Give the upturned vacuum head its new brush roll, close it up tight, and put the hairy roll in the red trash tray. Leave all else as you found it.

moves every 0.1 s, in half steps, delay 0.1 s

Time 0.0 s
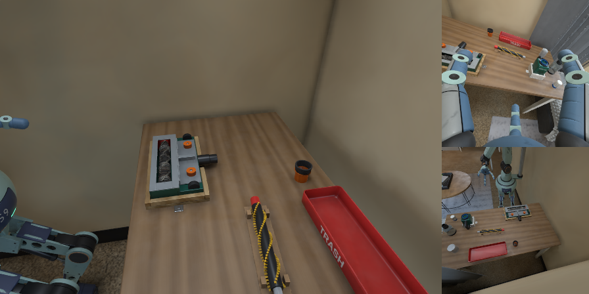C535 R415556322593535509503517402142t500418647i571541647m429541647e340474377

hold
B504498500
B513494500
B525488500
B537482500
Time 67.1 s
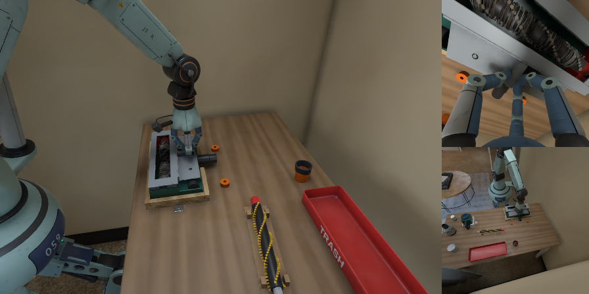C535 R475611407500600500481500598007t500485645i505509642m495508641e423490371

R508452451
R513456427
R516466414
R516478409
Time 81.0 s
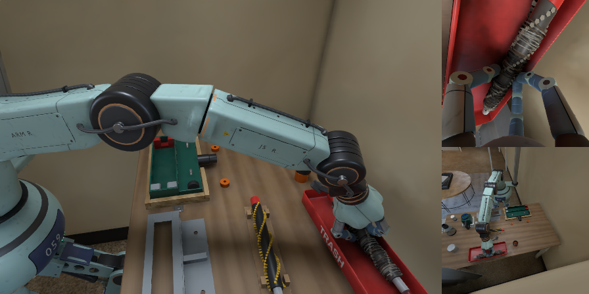C535 R582619339552585509584448515020t500464646i507507645m496507646e464547342

R503502501
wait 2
Rt500513497i488491492m512490492
R500500500t500499500i499500500m501500500
Rt500498500i502501500m498501500
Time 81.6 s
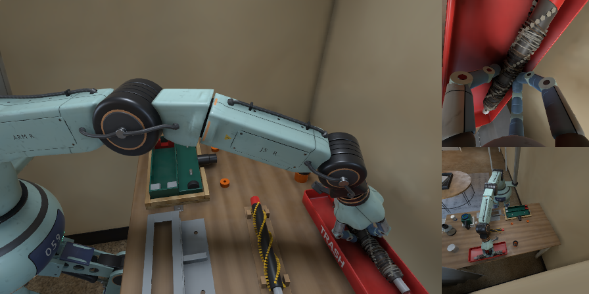C535 R582619339552585509584447515020t500464646i507507645m496507646e465549342

Rt500496500i503502500m497502500
Rt500491500i514507500m485507500
R500498500t500486500i522511501m470514499
R500494500t500486500i524511501m467515499
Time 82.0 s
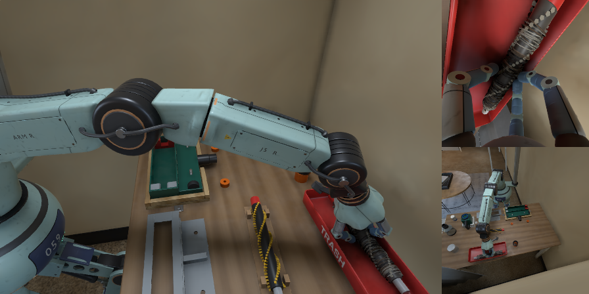C535 R582619339552585509584447515027t500460647i510509645m492508646e465549342

R499494498t500487499i522512501m470515498
R497486499t500502500i513508501m485508500
R495476499t500511500i503502500m500500501
R496462500i498499500m506497502
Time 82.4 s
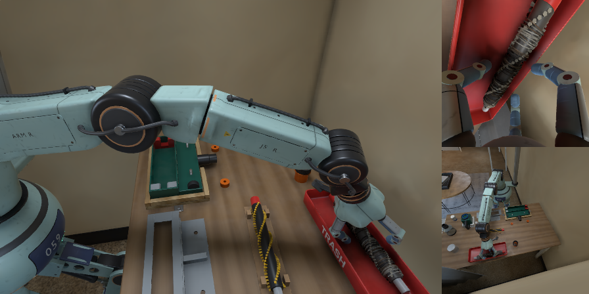C535 R582617339552585509584448515077t500448646i535520646m459523644e464547342

R491456501498500501500t500504500i499500500m502499502
R471444498494502506500t500505499i489494498m510495499
R447438497492506510500t500504500i498499500m504498500
R418442495490508511500m504498500
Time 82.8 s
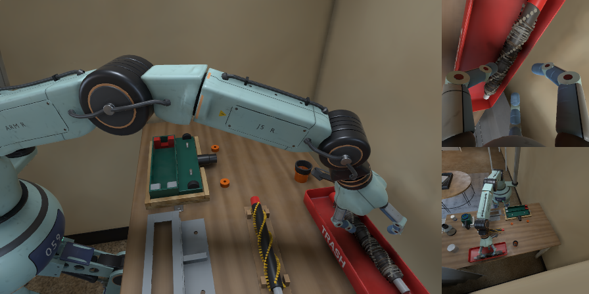C535 R578608339550586507585449515065t500459646i533519646m463521646e462537343

R395458495489506513500t500506499i495497499m507496499
R383476495491506512500t500514496i484491494m517490495
R382492493496506509500t500500501i502501501m500500501
R379502492500506507500i507504502
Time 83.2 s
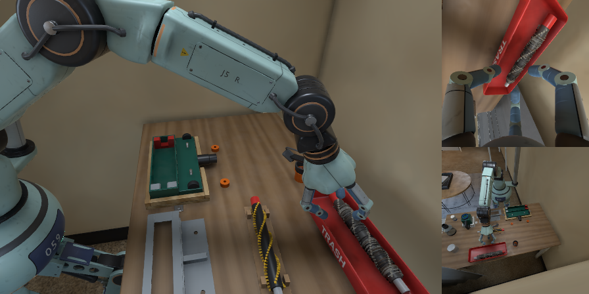C535 R557598338544590498589456514045t500468645i525515645m473515645e449512346

R383512490503504505500t500492502
R390528491506504503500
R403542492510502501500
R430548495510502501500
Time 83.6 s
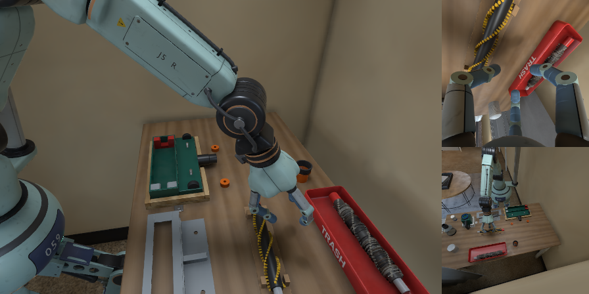C535 R532601336542591499590458510056t500463647i531518646m469518647e434496346

R459544497507502500500
R483528499
R495510499
hold
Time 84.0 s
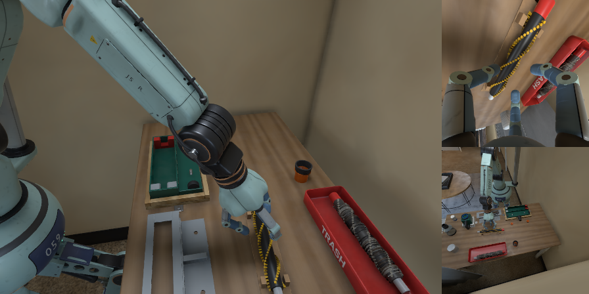C535 R521610336543590503590457507057t500463646i532518646m469518647e432494345

hold
R507514496t500503500i497498500m502499500
R512528493501500502500t500505499i493496498m508496498
R515532494t500503500i498499500m502499500
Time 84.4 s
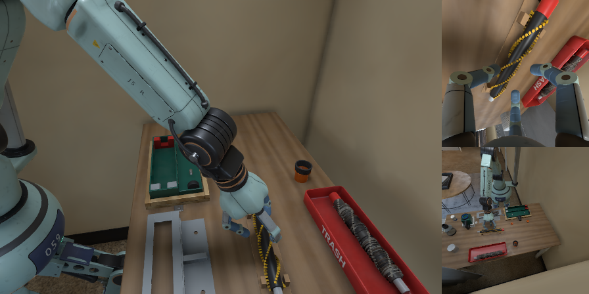C535 R522612335542591503590458507055t500464646i531518646m469518647e433495344

R514530496t500507498i491495497m509495497
R511526498t500500501i502501501m498501501
R510522501i502501501
R508518502
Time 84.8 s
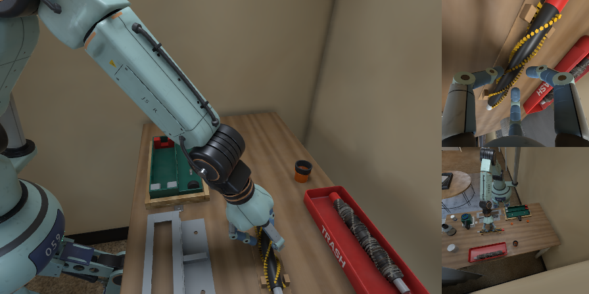C535 R525618334542591503591458507044t500469646i526515645m474515646e438499343

R507516500
hold
hold
R500500500
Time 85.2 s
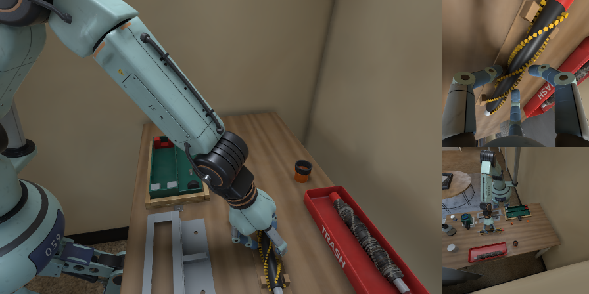C535 R526621334542591503591458507050t500467647i529517646m471517647e440502343

hold
Rt500505500i496498500m505497500
hold
R503498501t500503500
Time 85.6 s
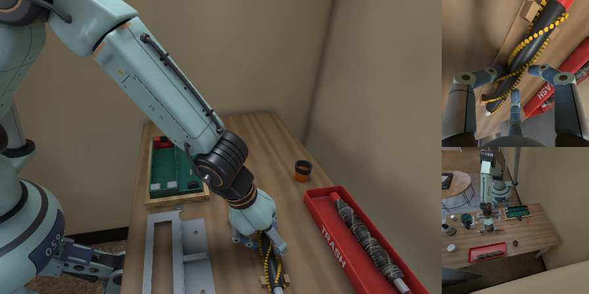C535 R526621334542591503591458507048t500468647i528516647m473516647e440502343

Rt500500499i496497500m505496499
Rt500500499i496497500m506496499
R502500499i496497500
R503500501i495497500m505496500
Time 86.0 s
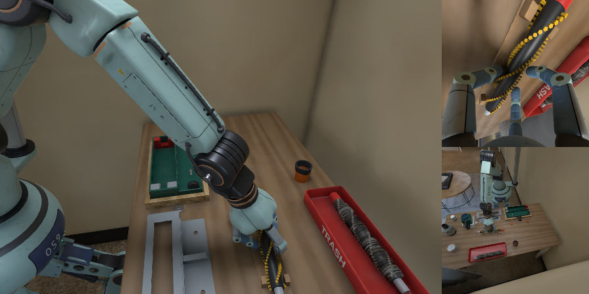C535 R526621335542591503591458507043t500467647i524515647m477514647e440502343

Rt500501500i495496500m505496500
R502498499i495496500m505496500
R502498499i494496499m506495499
R503500501i494496499m507495499
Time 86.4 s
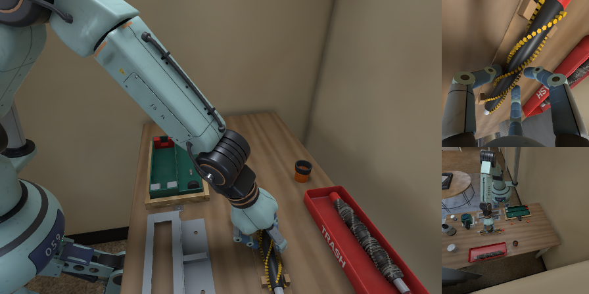C535 R527620334542591503591458507039t500465647i520512648m480513648e440502343

Ri494496499m507495499
R503500501i494496499
Ri494496499m507495499
Rt500503499i494495499m507495498
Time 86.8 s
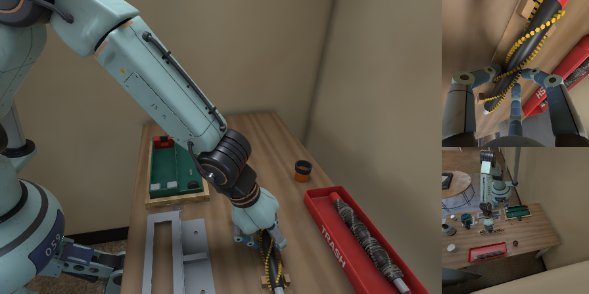C535 R527620335542591503591458507033t500464648i516510648m484510648e441502343

Ri494495499m507494498
Ri494495499m507494498
Rt500503499i493495499
Rt500503499i493494498m507494498
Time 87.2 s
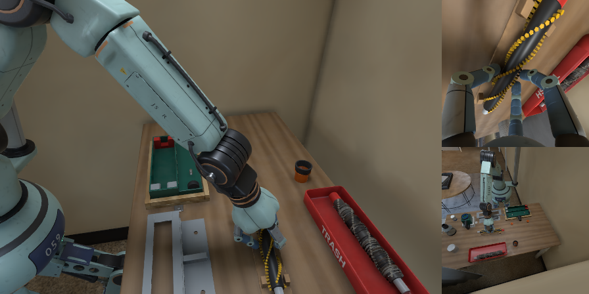C535 R527620335542591503591458507029t500463648i513509648m488509649e441502343

Rt500503499i492494498m508494498
R500502500t500503499i492493498m508494498
Rt500506498i493494495m507494495
Rt500513496i486489490m514489490
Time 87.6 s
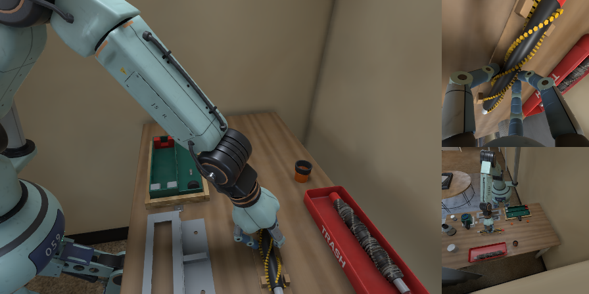C535 R528620335542591503590458507025t500461647i509508649m491508649e441502343

Rt500520494i480486484m519486484
Rt500521494i480486485m519486485
R500498500i481486485
hold
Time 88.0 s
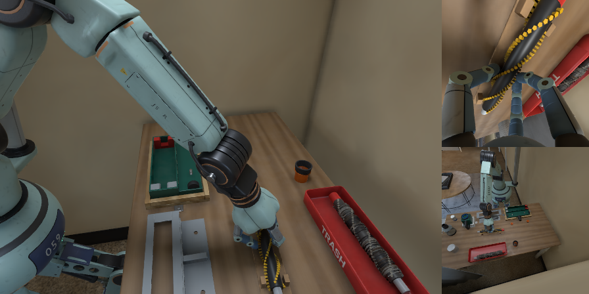C535 R527620335542591503591458507021t500462647i506506646m494506646e441502343

R500496500
R500492500
R500490500
R500490500
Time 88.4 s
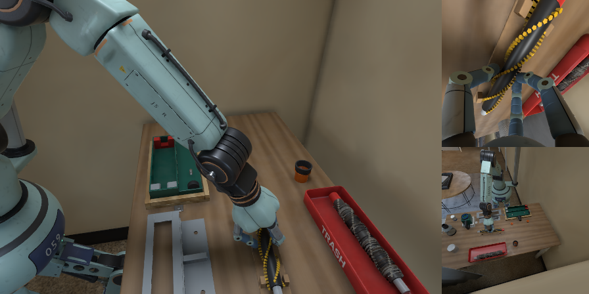C535 R527619335542591503591458507020t500462647i506506646m494506646e440502343

R500486500
R500480500
R498474501
R496464505
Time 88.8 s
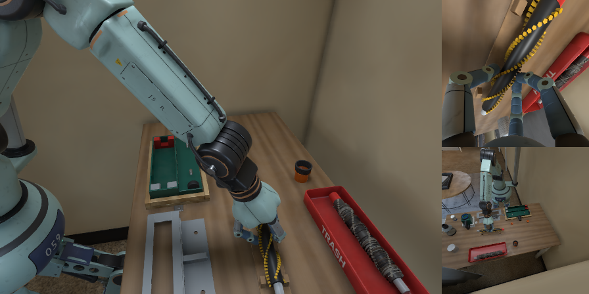C535 R527616335542591503591458507020t500462647i506506646m494506646e439500343

R481450518
R463440536499498498500
R445442556500496496500
R431450571
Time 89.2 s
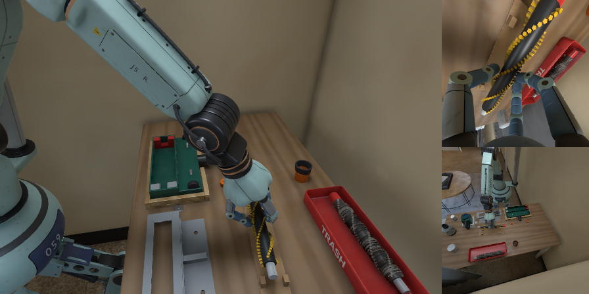C535 R522605341543590504590457508020t500462647i506506646m494506646e431493346

R425464577501498497500
R421474579500496500500
R417480584500496504500
R417484584500496507500
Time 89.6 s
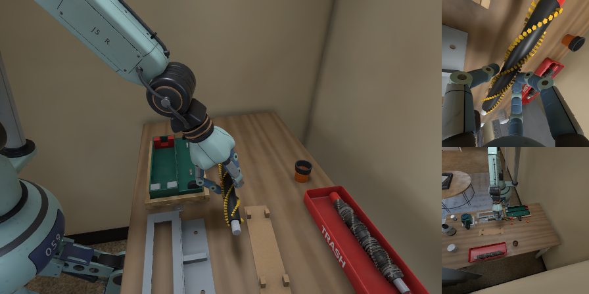C535 R505597358544590505589455510020t500462647i506506646m494506646e415483351

R419490583500496512500
R418494586499496517500
R420500585498496520500
R422504584497496523500
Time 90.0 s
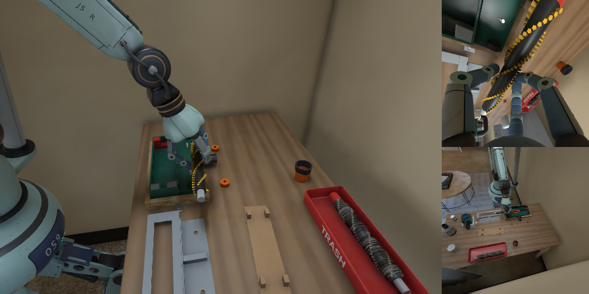C535 R487595376536593505592464513020t500462647i506506646m494506646e404478354

R422512584496496528500
R422518584495496531500
R427526578497496530500
R436534568497498527500
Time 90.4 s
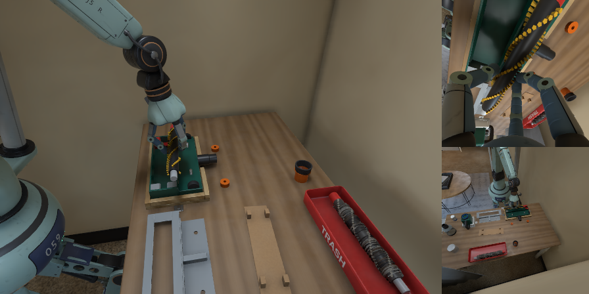C535 R469598394517598502597483516020t500462647i506506646m494506646e404478357

R452538549499498517500
R475536529501498509500
R490520511
R498506504
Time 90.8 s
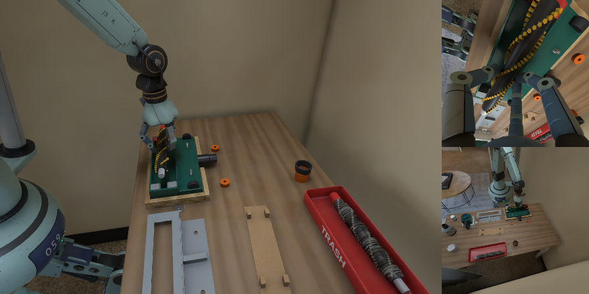C535 R460606403507600501598493517020t500462647i506506646m494506646e409481363

hold
hold
R502510496495500499500
R503518494490500499500
R502520496490500499500
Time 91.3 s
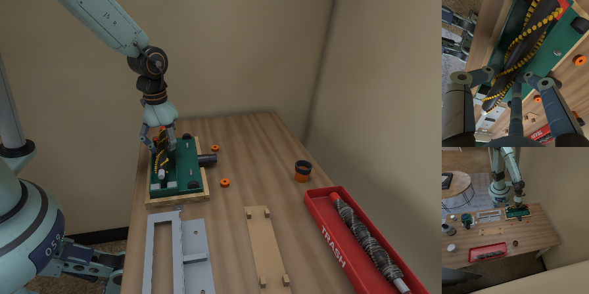C535 R460607403507600500598493518020t500462647i506506646m494506646e410482365

R500520500
R499516505
R498514508
R499518505505500501500
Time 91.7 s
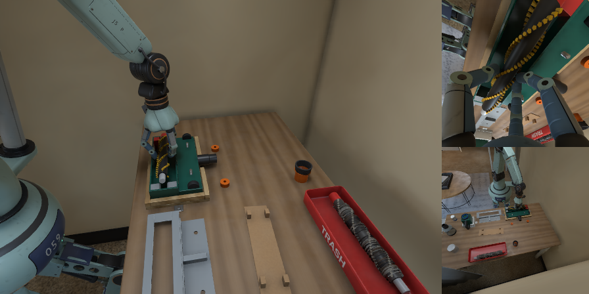C535 R460612403507600495598494518020t500462647i506506646m494506646e413484368

R501522502510500501500
R500524500510500501500
R499524498510500501500
R499514498
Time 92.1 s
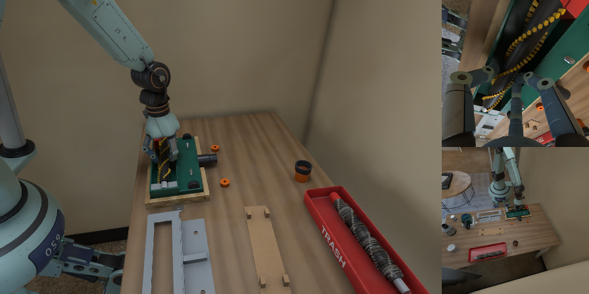C535 R461616403506600500598494518020t500462647i505506646m494506646e416485368

R497506499503502501500
hold
hold
Ri482487487
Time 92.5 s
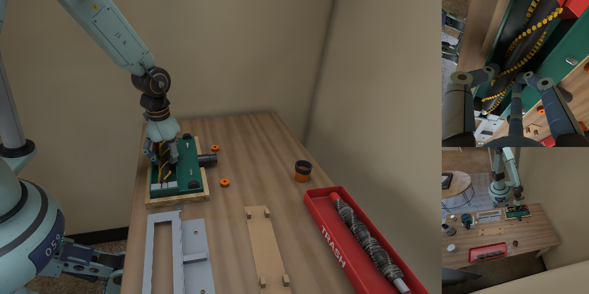C535 R461618403506600503598494518020t500462647i506506646m495506646e417486368

R496506500t500517495i491492492m509492492
Rt500511498i508502499m492502499
R495506499t500507499i520508500m480508500
R496504500t500506500i522509501m477509501
R497504499t500506500i524509502m475509503
R498502501t500505499i521508502m477508503
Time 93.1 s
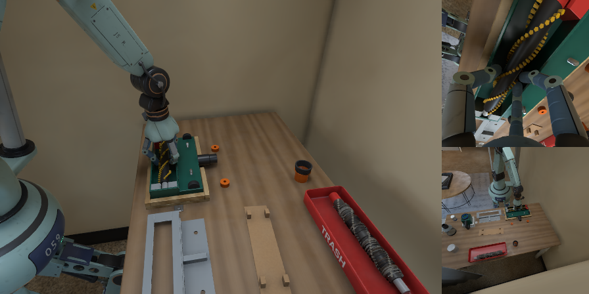C535 R460618403506600503598494517029t500466647i514510644m487511643e416485368

R498500501t500505499i518508502m480508503
R501496502i513507502m484507502
R503490501t500504499i505505501m494505501
R503478501t500508498i490497499m510497499
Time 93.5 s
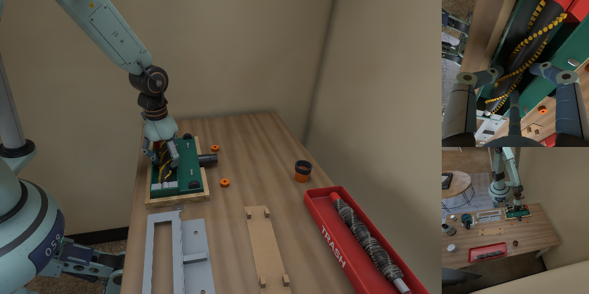C535 R459617403506600503598494517054t500469647i534516646m467516646e416485367

R503464498501496497500t500513495i479491495m521491495
R507452480499484491500t500506497i485494497m515493497
R513448460498470485500t500492502i500501502m499501502
R525454432496458477500m493504503
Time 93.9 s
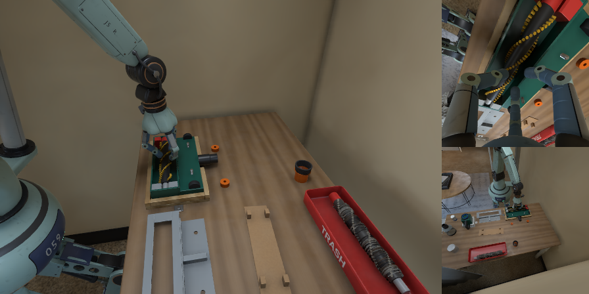C535 R460609401509600504597491523027t500480643i520511643m481511643e410482363

R534466408493448472500i507504503m493504503
R537480397490444471500
R536488400487446475500
R523494440489468486500
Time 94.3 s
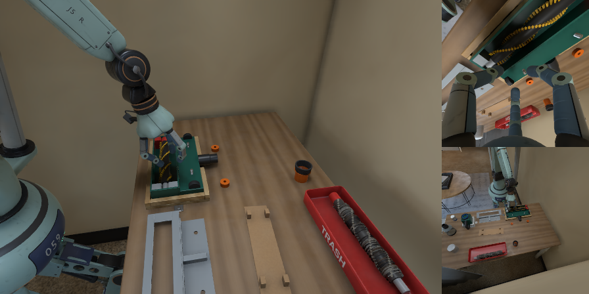C535 R467602383526596506579475557045t500469647i526515647m474515647e399477354

R508498479
R502500496
hold
R503500494500496500500
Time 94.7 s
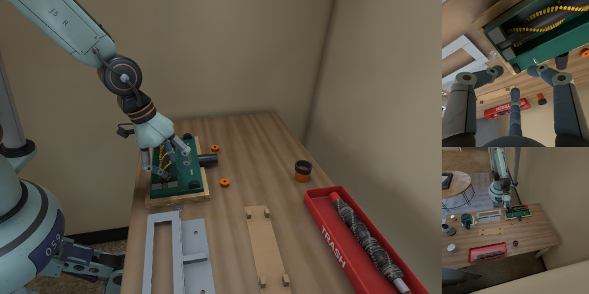C535 R470601375532595505568473568046t500469647i527516647m474515647e397476352

R516500460494478497500
R531502423485460495500
R535506410484454500500
R537508409484452505500
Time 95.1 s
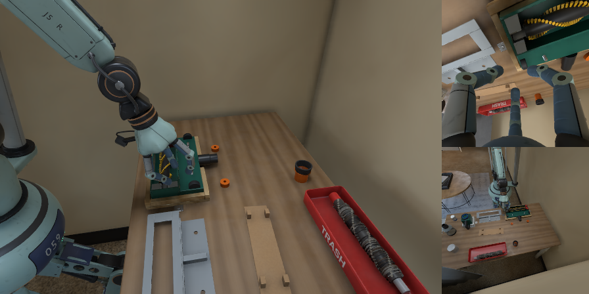C535 R474601367533594505556476579046t500469647i527516647m474515647e397476352

R538512408483450510500
R540518402481446516500
R540530402482444525500
R539542409484444528500
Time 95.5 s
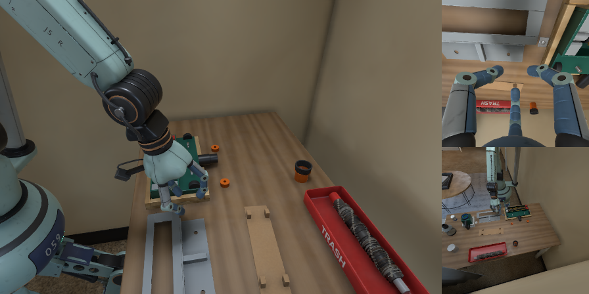C535 R482604346523597505523490597046t500469647i527516647m474515647e408480349

R534550424488448528500
R520550451492460521500
R509538476495474515500
R502518492
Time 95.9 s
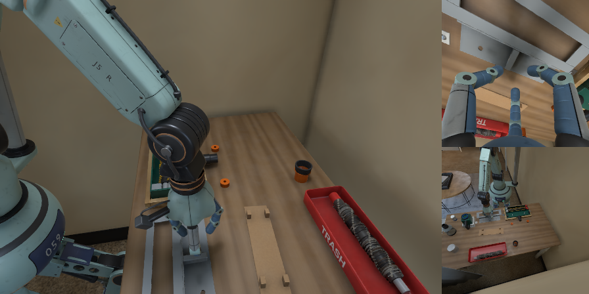C535 R488614330503600501487499599046t500469647i527516647m474515647e426490343

hold
hold
hold
R501512502t500503499i498498499m502499499
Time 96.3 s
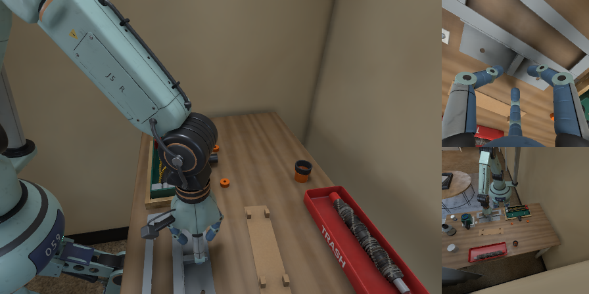C535 R488616328500600500482500598046t500469647i527516647m474515647e429492343

R501526502499500498500t500508498i491495497m509495497
R501532502t500503499i497498499m503498499
R498532501t500508498i490495497m510495497
R498526501t500501500i499499500m501500500
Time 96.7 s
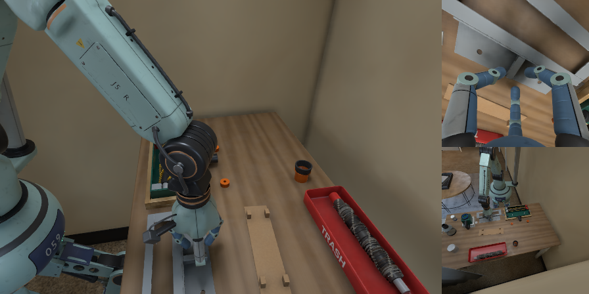C535 R488621329500600500482500598034t500474646i522512645m479512645e431493343

R500520500t500507498i492495497m508495497
R500510500t500497501i504502502m496502502
hold
Rt500496502
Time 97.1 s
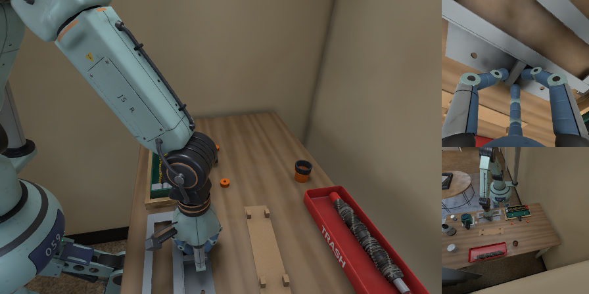C535 R488625329500600500482500598024t500478645i517510644m483510644e434496342

R500500500
Rt500504501i496498501m504498501
Rt500512500i491495500m509495500
R501500497t500512500i490494500m510494500
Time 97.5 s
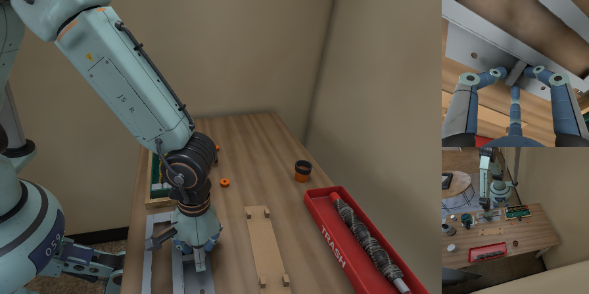C535 R488625329500600500482500598033t500475647i521512646m479512646e434496342

Rt500507500i495497500m505497500
Rt500508495i489493493m512493493
Rt500521486i474484479m527483479
Rt500532476i464477464m536477464
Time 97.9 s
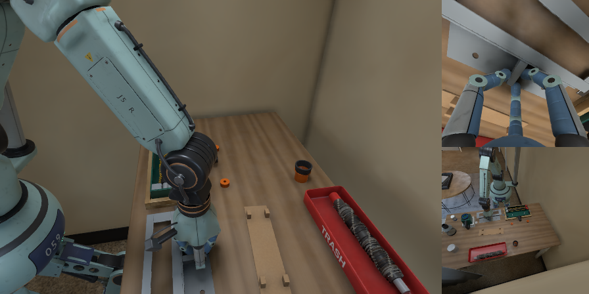C535 R488625328501600500482500598018t500483647i514509647m486509647e434496342

Rt500532476i470478470m529478470
Rt500533476i474478474m526477473
Rt500532478i472479471m525477474
R500498500m525476474
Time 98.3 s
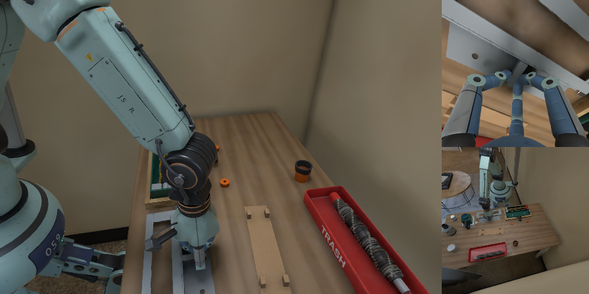C535 R488625328501600500482500598007t500485645i505508642m495508642e434496342

R500490500m528478470
R500482500
R500472500
R499464505
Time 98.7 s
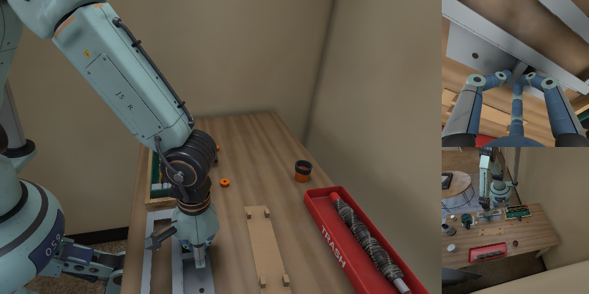C535 R488623328501600500482500598007t500485645i505508642m495508642e432495342

R496454521
R493446539
R490450562
R488458579
